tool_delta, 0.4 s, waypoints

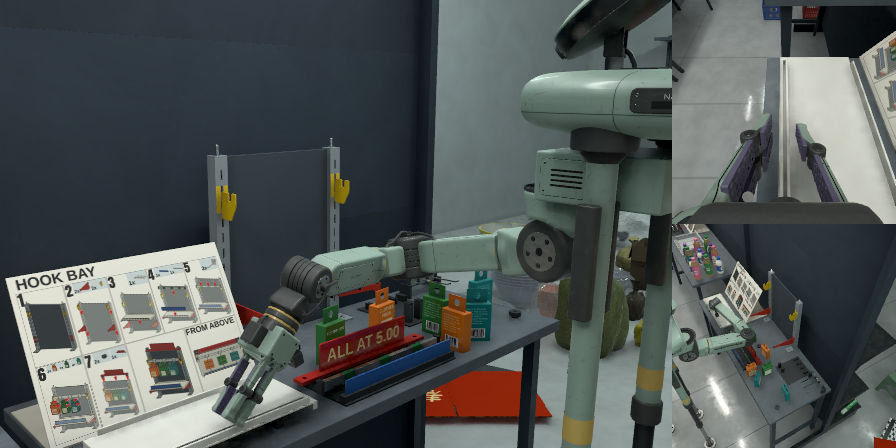R -169 500 1001, -49 74 -46, -68 1 73, 30. Base. Camera 575, 0 19 98, 100 0 0

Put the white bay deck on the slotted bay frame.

R481501521500500500500 B500500500
